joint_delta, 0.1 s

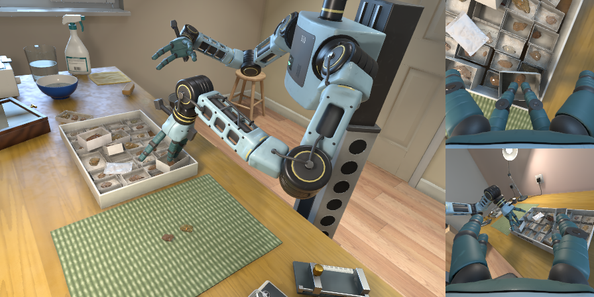R joints 25 39 -13 100 117 -69 50, 500 -118 248, 15 98 -13, 92 -18 -36, 112, tips 19 -66 131, 19 66 131, -19 66 131, -19 -66 131. L joints 29 46 -33 116 57 -86 99, 484 184 73, 29 -26 -92, -57 -82 5, 112, tips 19 92 115, 19 -92 115, -19 -10 140, -19 10 140. Torso joints 629. Camera 409 887 531, -9 -84 -53, -99 4 10

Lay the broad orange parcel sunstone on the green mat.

L490523507498546537370500t500499500i500499499m500500500r500501500
